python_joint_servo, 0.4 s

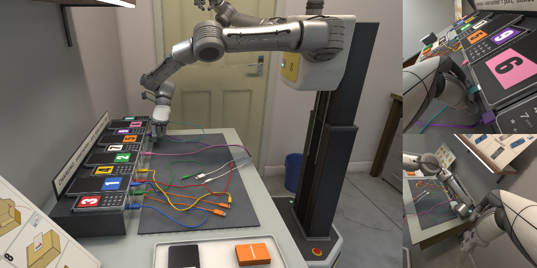R joints 81 68 -27 102 -72 93 -160, 478 -171 519, -13 12 -98, 72 69 0, 12, tips 16 31 122, 18 71 124, 7 47 80, -11 44 71. L joints 90 22 -117 56 -93 86 -31, 692 167 25, 12 9 -99, 7 -99 -8, 2, tips 18 -38 121, 20 -64 123, 7 -49 68, -11 -47 60. Torso joints 769. Base. Camera 516 1117 487, -1 -91 -41, -100 1 0
right.servo_j([1.410, 1.188, -0.478, 1.777, -1.255, 1.624, -2.792])
right.gripper.move(0.012)
right.move_thumb(0.016, 0.031, 0.122)
right.move_index(0.018, 0.071, 0.124)
right.move_middle(0.007, 0.047, 0.080)
right.move_ring(-0.011, 0.044, 0.071)
left.servo_j([1.578, 0.377, -2.035, 0.974, -1.621, 1.498, -0.534])
left.gripper.move(0.002)
left.move_thumb(0.018, -0.038, 0.121)
left.move_index(0.020, -0.064, 0.123)
left.move_middle(0.007, -0.049, 0.068)
left.move_ring(-0.011, -0.047, 0.060)
torso.move(0.769)
base.move(0.000, 0.000, 0.000)

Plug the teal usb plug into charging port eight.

right.move_thumb(0.017, 0.030, 0.122)
left.servo_j([1.573, 0.368, -2.034, 0.941, -1.621, 1.497, -0.557])
left.gripper.move(0.000)
left.move_thumb(0.021, -0.060, 0.111)
left.move_index(0.023, -0.042, 0.111)
left.move_middle(0.007, -0.048, 0.068)
left.move_ring(-0.011, -0.046, 0.060)
